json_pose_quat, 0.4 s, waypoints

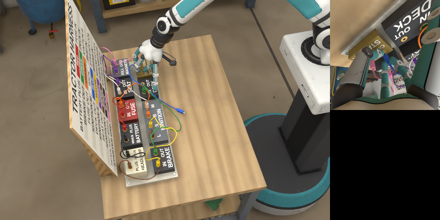R 711 -203 64, 50 0 -87, 87 0 50, 20, tips 0 -17 147, 113 -37 129, 11 15 147, -11 15 147, -113 -37 129. Base. Camera 731 747 1171, -6 -55 -84, -98 18 -5
{"arm": {"position": [0.711, -0.203, 0.064], "rotation": [0.180, 0.683, 0.684, 0.183], "gripper": 0.020, "thumb": [0.000, -0.017, 0.147], "index": [0.113, -0.037, 0.129], "middle": [0.011, 0.015, 0.147], "ring": [-0.011, 0.015, 0.147], "little": [-0.113, -0.037, 0.129]}, "base": [0.000, 0.000, 0.000]}

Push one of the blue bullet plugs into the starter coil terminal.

{"arm": {"position": [0.705, -0.203, 0.066], "rotation": [0.108, 0.698, 0.699, 0.111], "gripper": 0.005, "index": [0.113, -0.037, 0.128], "middle": [-0.008, 0.010, 0.137], "ring": [0.009, 0.012, 0.139], "little": [-0.114, -0.037, 0.128]}}
